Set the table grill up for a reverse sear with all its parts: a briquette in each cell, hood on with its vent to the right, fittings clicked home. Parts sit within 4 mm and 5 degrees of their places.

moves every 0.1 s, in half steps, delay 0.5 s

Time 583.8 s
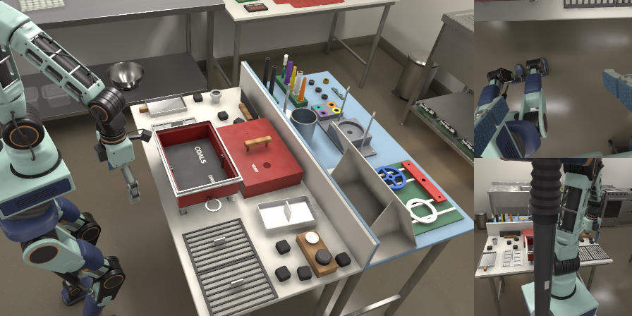C544 R435716437500600500558501418138e364602462

hold
R500506500
R500520500e501518502
R500536500e500536500
R500546500e502544499
R500548500e504542503
R500544500e501542502
R500532500e491542496
R500514500e490526494
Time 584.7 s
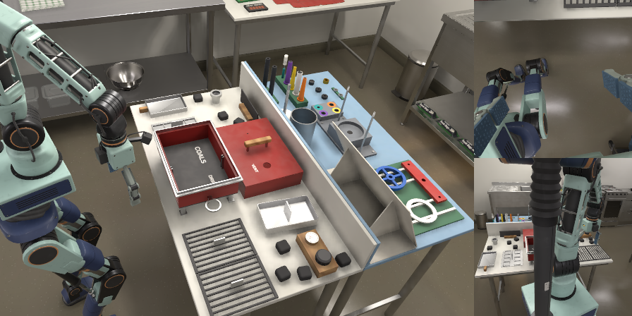C544 R435721437500600501558501418138e365605462

hold
hold
hold
hold
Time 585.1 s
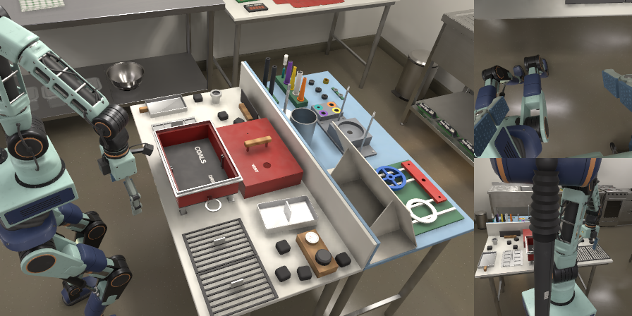C544 R436730437500600500558501418138e365615462

hold
B506502495
B518505487
B533509477
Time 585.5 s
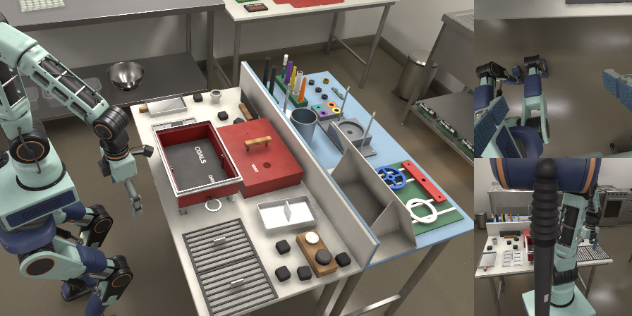C544 R435730437500600500558501418138e364616462

B545512468
B553514462
B556515460
B557515459
B552514462
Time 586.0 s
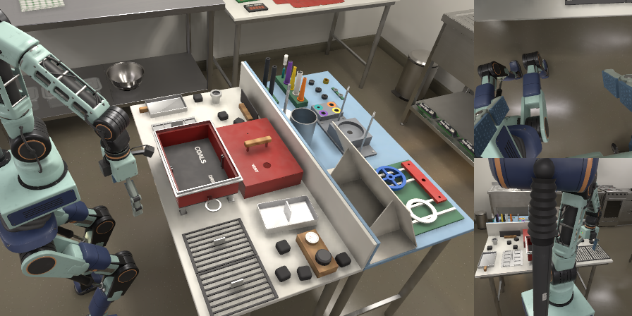C544 R438730439500600501556501417138e369616467

B545512468
B535510475
B522506484
B509503493
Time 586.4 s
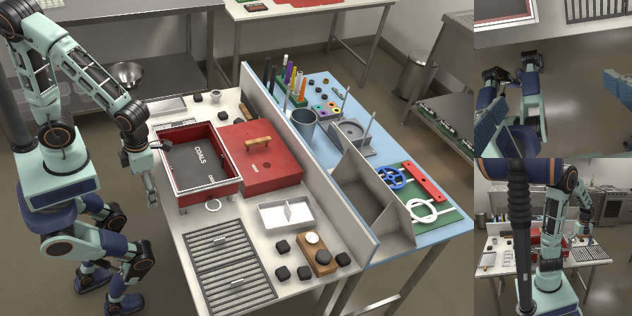C544 R451730448500600501546501411138e386616485

hold
hold
hold
hold
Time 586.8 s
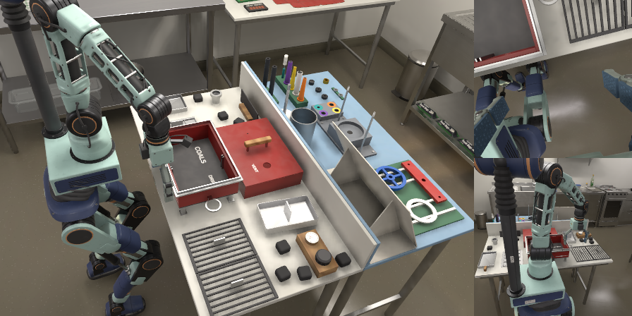C544 R461730454500600500537501407138e399616495

hold
R508502523500504500460
R516502548500508500460
R524504576500512500460
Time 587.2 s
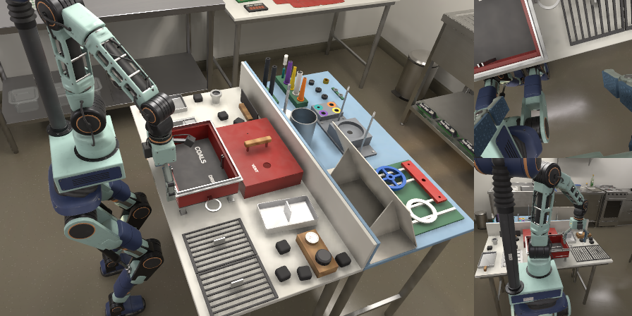C544 R462730454500600501537501407138e398616495

R531506597500516500460
R533508609500518500460
R533508614502520499464
R532508617502520499500
